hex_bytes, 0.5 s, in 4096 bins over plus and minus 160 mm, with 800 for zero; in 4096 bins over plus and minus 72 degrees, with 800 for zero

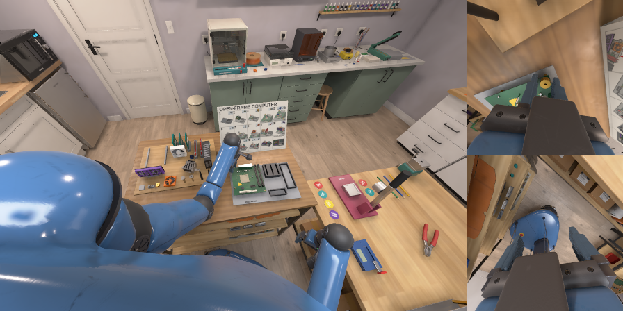R 318 749 96, 0 100 0, 82 0 -58, 94. L -7 745 491, 0 100 0, 45 0 89, 30. Base. Head 20 52. Camera 1639, 0 79 61, 100 0 0

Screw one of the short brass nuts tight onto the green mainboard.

8008008008008008000008008037F98037FD221AEA800800800800800
